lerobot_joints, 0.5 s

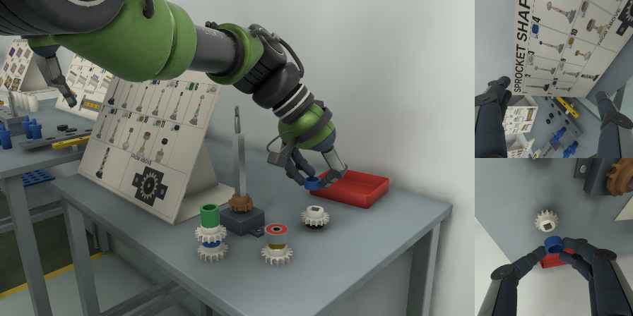R joints -1 -19 99 -41 -67 -55, 418 -280 94, 48 3 -87, 16 98 13, 19, tips 0 -19 145, 12 21 147, -12 15 145. L joints 0 -24 132 0 -104 0, 403 220 263, 69 0 -72, -72 0 -69, 126, tips 0 75 145, 12 -74 147, -12 -74 147. Torso joints 821. Base. Camera -205 -493 350, 82 48 -32, 49 -87 -4
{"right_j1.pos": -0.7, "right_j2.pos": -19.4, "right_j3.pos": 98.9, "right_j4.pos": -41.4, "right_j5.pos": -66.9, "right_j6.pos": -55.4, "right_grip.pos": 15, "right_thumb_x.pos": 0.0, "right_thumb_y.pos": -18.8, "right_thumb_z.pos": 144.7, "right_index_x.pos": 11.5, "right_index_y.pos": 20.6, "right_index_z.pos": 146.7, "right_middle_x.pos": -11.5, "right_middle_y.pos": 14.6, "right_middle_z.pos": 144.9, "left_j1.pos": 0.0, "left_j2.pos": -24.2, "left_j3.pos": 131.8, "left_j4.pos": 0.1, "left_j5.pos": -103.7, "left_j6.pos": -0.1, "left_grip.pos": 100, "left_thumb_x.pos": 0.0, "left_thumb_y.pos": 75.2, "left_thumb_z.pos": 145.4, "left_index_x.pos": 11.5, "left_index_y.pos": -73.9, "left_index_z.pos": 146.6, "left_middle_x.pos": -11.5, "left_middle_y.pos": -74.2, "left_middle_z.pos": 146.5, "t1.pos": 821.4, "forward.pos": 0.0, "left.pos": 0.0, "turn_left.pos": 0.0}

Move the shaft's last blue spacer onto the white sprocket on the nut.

{"right_j1.pos": -0.2, "right_j2.pos": -18.4, "right_j3.pos": 94.8, "right_j4.pos": -42.5, "right_j5.pos": -64.4, "right_j6.pos": -53.4, "right_grip.pos": 5, "right_thumb_x.pos": 0.0, "right_thumb_y.pos": -16.8, "right_thumb_z.pos": 144.7, "right_index_x.pos": 11.5, "right_index_y.pos": 15.7, "right_index_z.pos": 145.8, "right_middle_x.pos": -11.5, "right_middle_y.pos": 16.4, "right_middle_z.pos": 145.8, "left_j1.pos": 0.0, "left_j2.pos": -24.2, "left_j3.pos": 131.8, "left_j4.pos": 0.1, "left_j5.pos": -103.7, "left_j6.pos": -0.1, "left_grip.pos": 100, "left_thumb_x.pos": 0.0, "left_thumb_y.pos": 75.2, "left_thumb_z.pos": 145.4, "left_index_x.pos": 11.5, "left_index_y.pos": -73.9, "left_index_z.pos": 146.7, "left_middle_x.pos": -11.5, "left_middle_y.pos": -74.2, "left_middle_z.pos": 146.5, "t1.pos": 821.4, "forward.pos": 0.0, "left.pos": -0.1, "turn_left.pos": 0.0}
